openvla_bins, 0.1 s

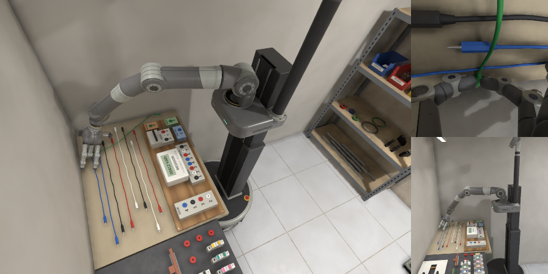R -657 93 1245, -45 79 42, 45 61 -65, 4, tips 0 -17 158, 30 111 167, 0 11 160, -30 104 171. Base. Camera 1952, 11 -64 -76

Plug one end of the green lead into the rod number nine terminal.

128 126 126 128 128 128 0 128 129 127 128 128 128 128 127 127 128 127 129 128 128 128
